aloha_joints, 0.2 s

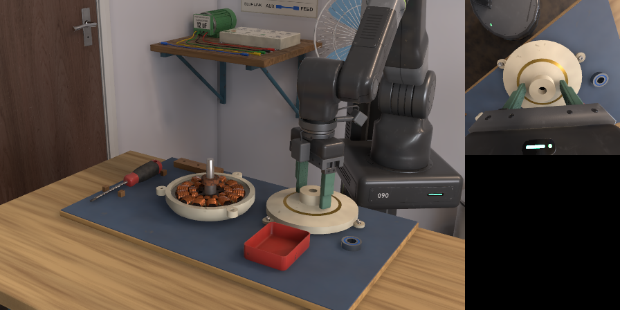R joints 31 35 93 0 52 36, 419 -296 57, 0 0 -100, 92 39 0, 70. Torso joints 430. Camera 1434 -517 529, -93 6 -36, 6 100 1
[0.547, 0.610, 1.621, -0.005, 0.911, 0.622, 0.64, 0.430]

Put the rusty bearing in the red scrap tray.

[0.548, 0.578, 1.604, -0.005, 0.961, 0.621, 0.64, 0.430]
